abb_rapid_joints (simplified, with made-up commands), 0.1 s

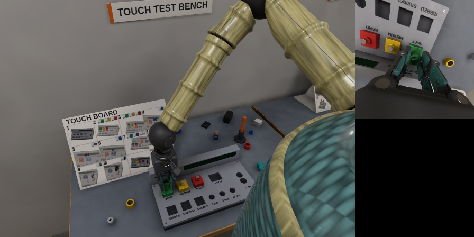R joints 118 7 44 120 -82 -42 107, 536 65 100, 1 -1 -100, 16 99 0, 26. Torso joints 742. Base. Camera 48 269 799, 70 -37 -61, -48 -88 -1
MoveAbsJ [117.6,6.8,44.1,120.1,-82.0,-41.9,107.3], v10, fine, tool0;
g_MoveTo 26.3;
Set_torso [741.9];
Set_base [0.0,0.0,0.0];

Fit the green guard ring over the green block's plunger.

MoveAbsJ [117.5,6.7,44.0,120.1,-82.2,-41.8,107.4], v20, fine, tool0;
g_MoveTo 0.1;
